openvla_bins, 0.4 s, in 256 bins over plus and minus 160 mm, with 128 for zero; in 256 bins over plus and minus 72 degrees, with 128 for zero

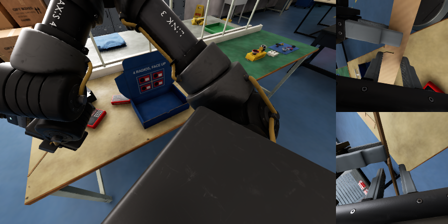R -346 91 372, -70 37 61, 70 52 48, 28. L -353 55 400, 70 52 48, -70 37 61, 35. Base. Head -52 51. Camera 553, 0 -63 -78

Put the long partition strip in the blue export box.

128 128 128 128 128 128 0 128 128 128 128 128 128 74 128 128 128 128 128
